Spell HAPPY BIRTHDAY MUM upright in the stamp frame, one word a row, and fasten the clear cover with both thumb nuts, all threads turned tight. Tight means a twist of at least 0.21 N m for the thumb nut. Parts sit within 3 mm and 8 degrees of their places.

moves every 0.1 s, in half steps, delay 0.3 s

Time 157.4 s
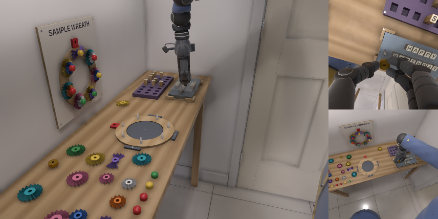C526 R523594517510599498505501600015t500481676i515519678m485518678e617467511

R500494496
hold
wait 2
R499498498500498500500
R496498500500494500500
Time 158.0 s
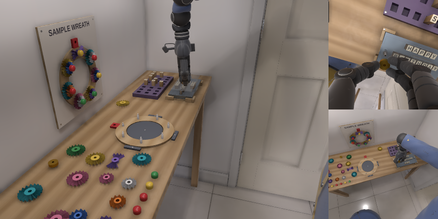C526 R523593517510599498505501600015t500481676i515519678m485518678e617467511

R493498498503490501500
R490500497503488501500
R490500497500488500500
R490500497500490500500
R491500499500492500500
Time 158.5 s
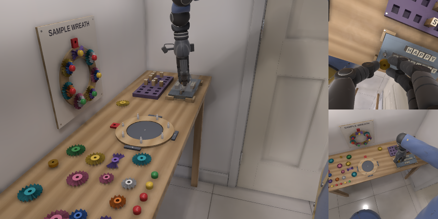C526 R522594517510599499500501600015t500481676i515519678m485518678e616466511

R493502498e491514505
R495502498501498502500e498524511
R499502496e501528515
R501502497e499524513
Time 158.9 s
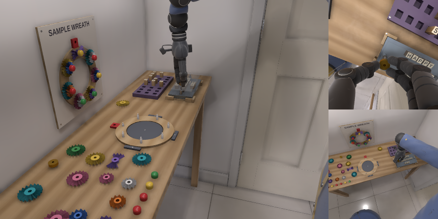C526 R520595517511599500492501600015t500481676i515519678m485518678e613466510

R501504497e496516508
R501504497500500500500e495510504
R501504497e495510504
R501504497
